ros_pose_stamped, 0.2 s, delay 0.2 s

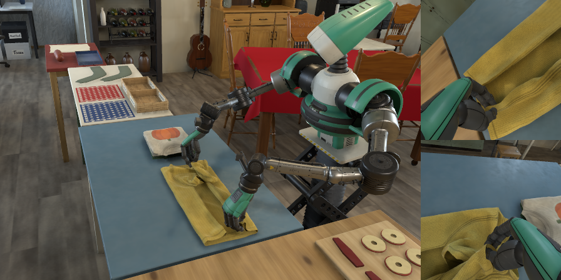R 573 -109 854, -8 38 -92, 75 -59 -31, 0, tips 15 44 122, 22 58 125, 5 60 125, -13 54 122, -28 56 109. L 540 241 831, -34 0 -94, -94 0 34, 0, tips 16 -44 122, 21 -59 124, 5 -58 124, -12 -56 122, -28 -58 109. Base. Camera 1003 1051 1596, -35 -82 -46, -93 37 4
right_pose: {position: {x: 0.5729, y: -0.1094, z: 0.8537}, orientation: {x: -0.890, y: -0.411, z: -0.044, w: 0.192}}
right_gripper: {position: 0.0000}
right_thumb: {thumb_x: 0.0148, thumb_y: 0.0445, thumb_z: 0.1218}
right_index: {index_x: 0.0217, index_y: 0.0581, index_z: 0.1252}
right_middle: {middle_x: 0.0046, middle_y: 0.0597, middle_z: 0.1247}
right_ring: {ring_x: -0.0127, ring_y: 0.0543, ring_z: 0.1219}
right_little: {little_x: -0.0278, little_y: 0.0564, little_z: 0.1092}
left_pose: {position: {x: 0.5397, y: 0.2414, z: 0.8315}, orientation: {x: 0.696, y: -0.696, z: -0.123, w: 0.124}}
left_gripper: {position: 0.0000}
left_thumb: {thumb_x: 0.0158, thumb_y: -0.0445, thumb_z: 0.1216}
left_index: {index_x: 0.0208, index_y: -0.0590, index_z: 0.1245}
left_middle: {middle_x: 0.0046, middle_y: -0.0582, middle_z: 0.1237}
left_ring: {ring_x: -0.0125, ring_y: -0.0561, ring_z: 0.1216}
left_little: {little_x: -0.0275, little_y: -0.0577, little_z: 0.1094}
base: {forward: 0.0000, left: 0.0000, turn_left: 0.000}

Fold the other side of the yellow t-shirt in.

right_pose: {position: {x: 0.5744, y: -0.1079, z: 0.8564}, orientation: {x: -0.931, y: -0.301, z: -0.004, w: 0.206}}
right_thumb: {thumb_x: 0.0169, thumb_y: 0.0560, thumb_z: 0.1170}
right_index: {index_x: 0.0207, index_y: 0.0484, index_z: 0.1217}
right_middle: {middle_x: 0.0047, middle_y: 0.0563, middle_z: 0.1235}
right_ring: {ring_x: -0.0127, ring_y: 0.0547, ring_z: 0.1219}
right_little: {little_x: -0.0278, little_y: 0.0568, little_z: 0.1093}
left_pose: {position: {x: 0.5402, y: 0.2412, z: 0.8303}, orientation: {x: 0.695, y: -0.695, z: -0.129, w: 0.132}}
left_thumb: {thumb_x: 0.0169, thumb_y: -0.0549, thumb_z: 0.1174}
left_index: {index_x: 0.0203, index_y: -0.0507, index_z: 0.1215}
left_middle: {middle_x: 0.0047, middle_y: -0.0558, middle_z: 0.1227}
left_little: {little_x: -0.0276, little_y: -0.0583, little_z: 0.1094}
